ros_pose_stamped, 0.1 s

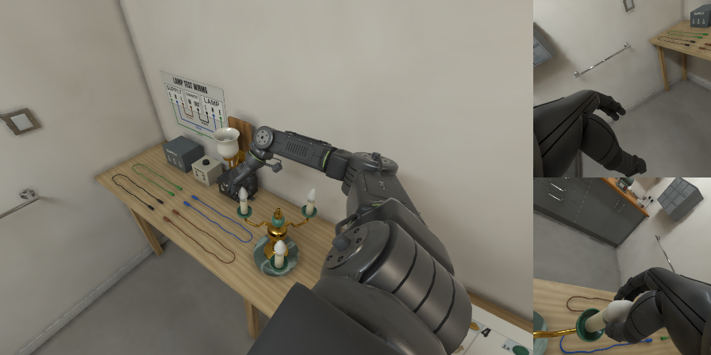R 480 -431 1067, -1 1 -100, 51 86 0, 28, tips 12 16 105, 20 57 105, 6 57 106, -8 34 56, -18 33 50. L 403 301 1098, 0 -28 -96, -100 -1 0, 65, tips 13 -1 104, 20 -78 106, 5 -78 105, -8 -34 55, -18 -33 50. Base. Head -53 41. Camera 105 -66 1596, 45 -60 -66, -79 -61 0
right_pose: {position: {x: 0.4804, y: -0.4313, z: 1.0669}, orientation: {x: -0.262, y: -0.965, z: -0.004, w: 0.004}}
right_gripper: {position: 0.0280}
right_thumb: {thumb_x: 0.0123, thumb_y: 0.0162, thumb_z: 0.1045}
right_index: {index_x: 0.0200, index_y: 0.0571, index_z: 0.1052}
right_middle: {middle_x: 0.0056, middle_y: 0.0565, middle_z: 0.1056}
right_ring: {ring_x: -0.0082, ring_y: 0.0339, ring_z: 0.0555}
right_little: {little_x: -0.0179, little_y: 0.0330, little_z: 0.0500}
left_pose: {position: {x: 0.4032, y: 0.3010, z: 1.0976}, orientation: {x: 0.705, y: -0.695, z: 0.098, w: 0.098}}
left_gripper: {position: 0.0650}
left_thumb: {thumb_x: 0.0128, thumb_y: -0.0005, thumb_z: 0.1045}
left_index: {index_x: 0.0200, index_y: -0.0781, index_z: 0.1055}
left_middle: {middle_x: 0.0049, middle_y: -0.0782, middle_z: 0.1052}
left_ring: {ring_x: -0.0085, ring_y: -0.0342, ring_z: 0.0552}
left_little: {little_x: -0.0176, little_y: -0.0331, little_z: 0.0497}
base: {forward: 0.0000, left: 0.0000, turn_left: 0.000}
head: {pan: -0.919, tilt: 0.721}

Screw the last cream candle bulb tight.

right_pose: {position: {x: 0.4801, y: -0.4328, z: 1.0661}, orientation: {x: -0.445, y: -0.895, z: -0.004, w: 0.004}}
right_gripper: {position: 0.0097}
right_thumb: {thumb_x: 0.0133, thumb_y: 0.0332, thumb_z: 0.1005}
right_index: {index_x: 0.0190, index_y: 0.0511, index_z: 0.1032}
right_middle: {middle_x: 0.0046, middle_y: 0.0505, middle_z: 0.1026}
right_ring: {ring_x: -0.0082, ring_y: 0.0339, ring_z: 0.0535}
right_little: {little_x: -0.0179, little_y: 0.0330, little_z: 0.0480}
left_pose: {position: {x: 0.4029, y: 0.3007, z: 1.0978}, orientation: {x: 0.705, y: -0.695, z: 0.098, w: 0.098}}
left_thumb: {thumb_x: 0.0128, thumb_y: -0.0008, thumb_z: 0.1045}
left_index: {index_x: 0.0200, index_y: -0.0774, index_z: 0.1054}
left_middle: {middle_x: 0.0049, middle_y: -0.0784, middle_z: 0.1053}
left_ring: {ring_x: -0.0085, ring_y: -0.0343, ring_z: 0.0549}
left_little: {little_x: -0.0173, little_y: -0.0331, little_z: 0.0497}
base: {forward: -0.0001, left: 0.0000, turn_left: 0.000}
